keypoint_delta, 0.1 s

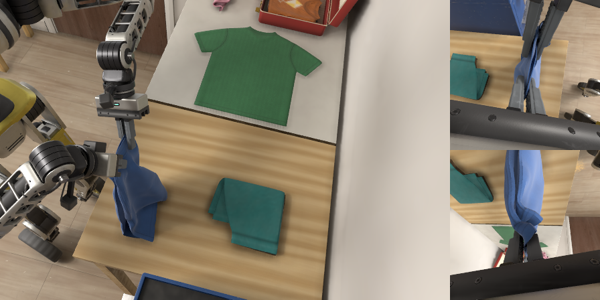R -189 768 395, 35 83 43, -93 28 23, 8. L -174 770 451, 10 81 -58, -93 28 23, 6. Base. Camera 1836, 7 86 50, 100 -8 0

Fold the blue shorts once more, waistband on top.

R480515504495502501503499499 L480515505503498499495500501 B500500500
